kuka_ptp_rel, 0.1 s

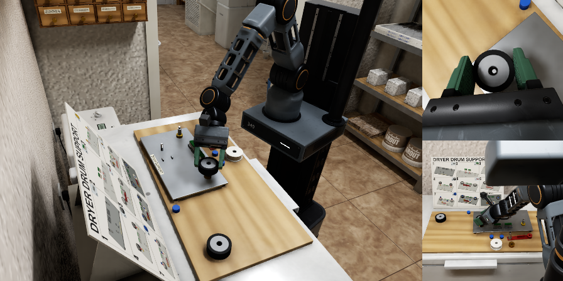R joints -4 25 116 96 29 55, 569 124 80, 56 52 -64, 69 -73 0, 56. Torso joints 458. Camera 1056 629 657, -57 -58 -58, -74 67 6

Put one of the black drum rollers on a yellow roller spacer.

PTP_REL {A1 -0.01, A2 0.74, A3 0.03, A4 1.34, A5 0.10, A6 -1.53}
GRIP(46.7)
